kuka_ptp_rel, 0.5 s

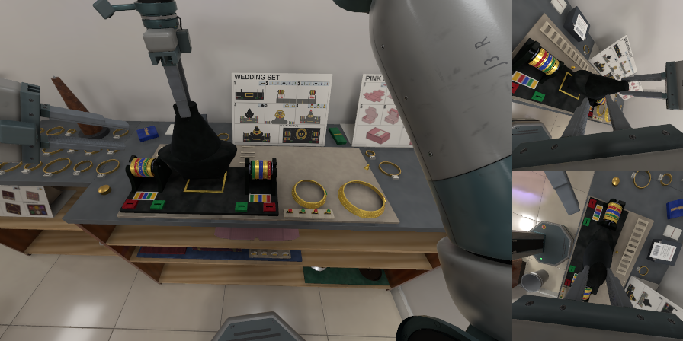R joints 127 -6 -113 66 -46 85 -32, 601 124 316, 0 0 -100, 100 6 0, 39. L joints 90 82 -71 129 -67 48 -102, 517 259 299, 45 -71 -54, 29 -46 84, 40. Torso joints 674. Base. Head -6 46. Camera 135 -5 550, 69 -8 -72, -11 -99 0

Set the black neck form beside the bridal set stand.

R: PTP_REL {A1 -1.37, A2 0.35, A3 -0.52, A4 2.46, A5 -1.33, A6 -2.46, A7 1.36}
R: GRIP(36.1)
L: PTP_REL {A1 -0.02, A2 0.08, A3 0.01, A4 0.01, A5 0.08, A6 -0.01, A7 -0.10}
